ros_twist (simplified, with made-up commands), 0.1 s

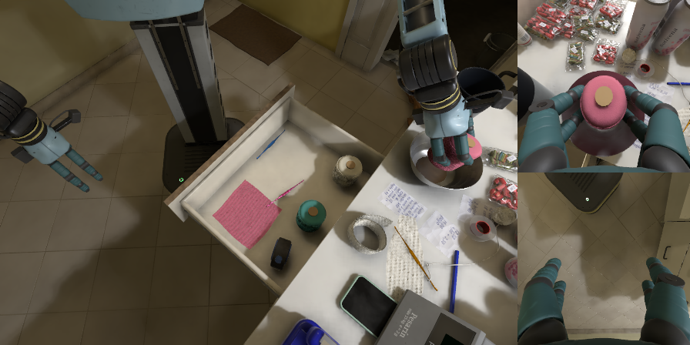R 373 -200 151, 0 0 -100, 71 71 0, 112, tips 19 -66 131, 19 66 131, -19 66 131, -19 -66 131. L 449 639 244, 29 59 -75, 90 -43 0, 46, tips 18 31 130, 19 -31 131, -19 -32 131, -19 31 131. Camera 708 225 726, -44 2 -90, 7 100 -1

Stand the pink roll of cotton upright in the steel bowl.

right_twist: {linear: {x: 0.001, y: 0.005, z: -0.002}, angular: {x: 0.00, y: 0.00, z: 0.00}}
right_gripper: {position: 0.112}
right_thumb: {thumb_x: 0.000, thumb_y: 0.000, thumb_z: 0.000}
right_index: {index_x: 0.000, index_y: 0.000, index_z: 0.000}
right_middle: {middle_x: 0.000, middle_y: 0.000, middle_z: 0.000}
right_ring: {ring_x: 0.000, ring_y: 0.000, ring_z: 0.000}
left_twist: {linear: {x: -0.001, y: 0.003, z: -0.076}, angular: {x: 0.00, y: 0.00, z: 0.00}}
left_gripper: {position: 0.031}
left_thumb: {thumb_x: 0.000, thumb_y: 0.000, thumb_z: 0.000}
left_index: {index_x: 0.000, index_y: 0.000, index_z: 0.000}
left_middle: {middle_x: 0.000, middle_y: 0.000, middle_z: 0.000}
left_ring: {ring_x: 0.000, ring_y: 0.000, ring_z: 0.000}
